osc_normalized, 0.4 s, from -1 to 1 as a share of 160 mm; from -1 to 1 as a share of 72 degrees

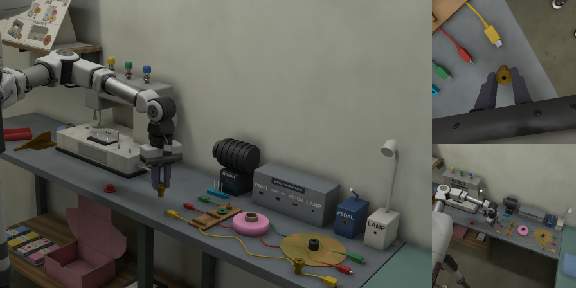R 570 -325 77, 0 -2 -100, -82 58 -1, 23. Base. Camera -691 -1049 708, 86 38 -33, 42 -91 5

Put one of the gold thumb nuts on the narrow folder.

[0.275, 0.498, 0.281, 0.004, -0.003, -0.220, 1.00, 0.000, 0.000, 0.000]
